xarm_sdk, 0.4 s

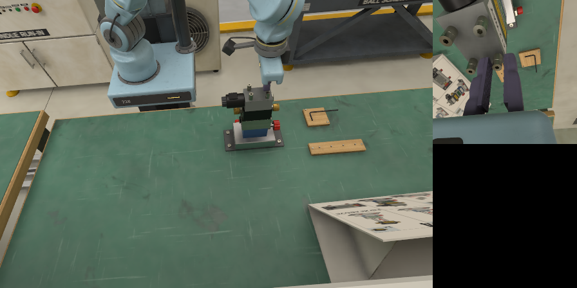R 400 416 217, 1 1 -100, -100 7 0, 15. Base. Camera 873 287 654, -56 -1 -83, 6 100 -5
arm.set_servo_cartesian([399.9, 416.4, 216.7, -179.7, 0.3, -93.9])
arm.set_gripper_position(180)
base.move(0.0, 0.0, 0.0)

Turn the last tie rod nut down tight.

arm.set_servo_cartesian([402.0, 412.1, 217.6, -179.9, 0.3, -57.4])
arm.set_gripper_position(3)
base.move(0.0, 0.2, 0.0)
